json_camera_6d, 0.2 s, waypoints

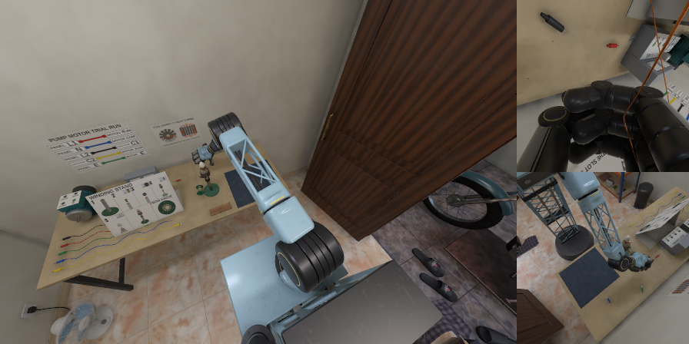R -457 -82 1255, -76 39 51, -54 6 -84, 0, tips 0 9 157, 30 -25 123, 0 -18 118, -30 -25 119. Base. Camera 1091, 0 -62 -78
{"arm": {"position": [-0.457, -0.082, 1.255], "rotation": [0.355, 0.920, -0.166, -0.538, 0.056, -0.841], "gripper": 0.000, "thumb": [0.000, 0.009, 0.157], "index": [0.030, -0.025, 0.123], "middle": [0.000, -0.018, 0.118], "ring": [-0.030, -0.025, 0.119]}, "base": [0.000, 0.000, 0.000]}

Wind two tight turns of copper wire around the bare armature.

{"arm": {"position": [-0.460, -0.086, 1.259], "rotation": [0.354, 0.921, -0.165, -0.538, 0.056, -0.841], "gripper": 0.000, "thumb": [0.000, 0.018, 0.149], "index": [0.030, -0.025, 0.123], "middle": [0.000, -0.023, 0.117], "ring": [-0.030, -0.025, 0.119]}, "base": [0.000, 0.000, 0.000]}
